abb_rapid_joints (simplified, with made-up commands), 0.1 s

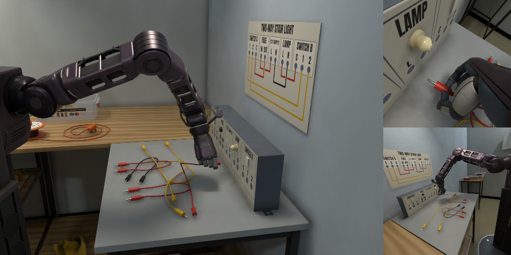R joints 7 116 -57 97 -87 55 -12, 215 -613 858, 36 -18 -91, -91 -26 -31, 2, tips 15 29 90, 15 48 91, 6 38 52, -9 36 47, -18 35 43. Torso joints 603. Base. Camera -723 -618 1309, 94 8 -32, 8 -100 0
MoveAbsJ [7.0,116.1,-56.9,97.4,-87.1,54.7,-11.6], v10, fine, tool0;
g_MoveTo 1.6;
Set_thumb [15.1,28.6,89.9];
Set_index [15.4,47.6,91.3];
Set_middle [5.6,37.9,52.3];
Set_ring [-8.8,35.8,47.1];
Set_little [-18.3,34.8,43.0];
Set_torso [603.3];
Set_base [0.0,0.0,0.0];

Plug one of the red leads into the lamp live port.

MoveAbsJ [7.0,116.0,-56.8,97.1,-87.2,54.7,-11.7], v20, fine, tool0;
g_MoveTo 0.2;
Set_thumb [16.6,44.9,80.8];
Set_index [18.9,32.4,81.4];
Set_ring [-8.9,35.9,46.8];
Set_little [-17.9,34.9,43.2];
Set_base [0.0,-0.1,0.0];
